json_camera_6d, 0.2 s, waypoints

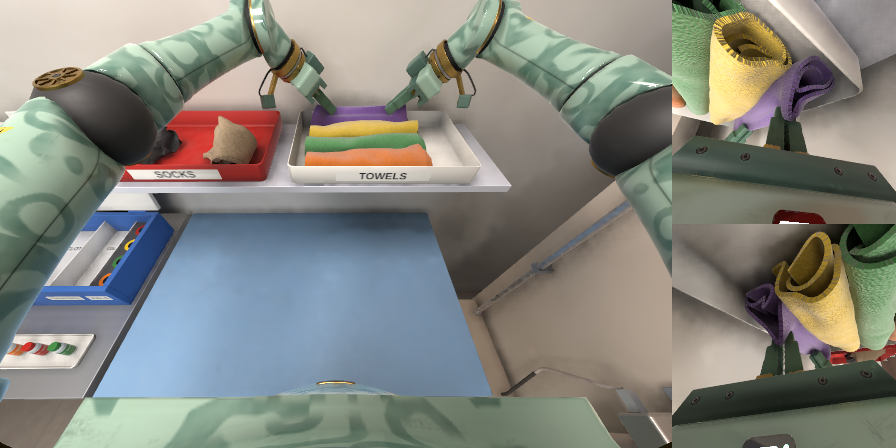R 135 -284 544, -58 22 78, -36 79 -49, 5. L -15 -283 544, 58 24 78, -45 -70 55, 3. Base. Head 0 50. Camera 1475, 0 -64 -77
{"right": {"position": [0.135, -0.284, 0.544], "rotation": [0.732, 0.564, 0.382, -0.356, 0.795, -0.491], "gripper": 0.005}, "left": {"position": [-0.015, -0.283, 0.544], "rotation": [-0.679, 0.672, 0.294, -0.454, -0.700, 0.552], "gripper": 0.003}, "base": [0.000, 0.000, 0.000], "head": [-0.001, 0.873]}

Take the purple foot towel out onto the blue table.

{"right": {"position": [0.137, -0.285, 0.543], "rotation": [0.733, 0.563, 0.382, -0.357, 0.796, -0.489], "gripper": 0.003}, "left": {"position": [-0.017, -0.284, 0.543], "rotation": [-0.680, 0.672, 0.293, -0.454, -0.700, 0.551], "gripper": 0.000}, "base": [0.000, 0.000, 0.000], "head": [-0.001, 0.872]}
